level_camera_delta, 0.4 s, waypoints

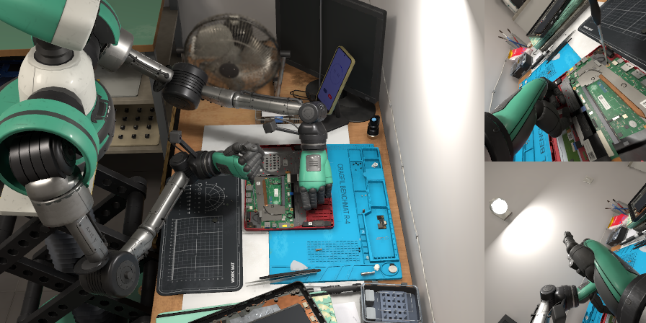R -2 1032 1182, 85 -35 39, 36 -16 -92, 0, tips 54 100 77, 23 47 56, 5 45 53, -12 42 46, -28 40 44. L 86 1236 1175, 0 100 1, 3 -1 100, 1, tips 18 -35 106, 18 -59 108, 7 -43 74, -10 -40 65, -21 -39 59. Base. Camera 1246, -4 68 73, 100 6 0

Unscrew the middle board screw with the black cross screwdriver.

R496506505501483499500t501500500i500502499m500502499r500502499l499501500 L500506501501500501502i499497503m500500501r500500500l501501499 B500500500
